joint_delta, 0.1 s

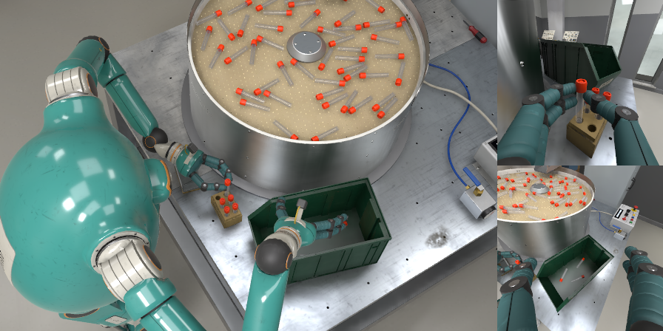R joints 36 69 12 134 -99 74 -84, 459 -227 1105, 65 50 -57, 68 -71 15, 126, tips 0 -75 146, 12 74 147, -12 74 147. L joints 29 59 -70 118 83 26 47, 362 61 805, 60 -79 -9, -80 -61 3, 8, tips 0 13 146, 12 -13 146, -12 -11 146. Torso joints 455. Base. Camera 13 -798 2522, 22 45 -87, 93 -37 4

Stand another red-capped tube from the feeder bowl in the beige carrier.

L502494492486479508520492t500490496i500509496m500507497
